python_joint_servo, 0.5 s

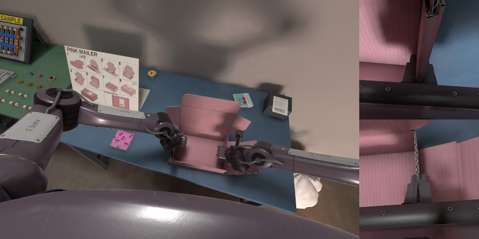R joints 54 51 -105 108 -22 -52 121, 429 -174 829, 49 -1 -87, -6 -100 -2, 2. L joints 64 26 -110 93 -44 -46 142, 456 70 820, 41 0 -91, 5 100 2, 8. Torso joints 844. Base. Head 7 57. Camera 125 9 1541, 53 7 -84, 12 -99 0
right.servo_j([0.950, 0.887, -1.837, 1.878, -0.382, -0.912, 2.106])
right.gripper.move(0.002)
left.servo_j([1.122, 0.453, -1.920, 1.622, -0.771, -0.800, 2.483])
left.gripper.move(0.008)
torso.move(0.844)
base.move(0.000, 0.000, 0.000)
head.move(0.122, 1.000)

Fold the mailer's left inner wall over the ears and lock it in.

right.servo_j([0.942, 0.872, -1.824, 1.861, -0.427, -0.919, 2.122])
right.gripper.move(0.000)
left.servo_j([1.121, 0.461, -1.927, 1.624, -0.733, -0.791, 2.465])
left.gripper.move(0.009)
base.move(0.000, 0.000, -0.001)
head.move(0.124, 1.000)
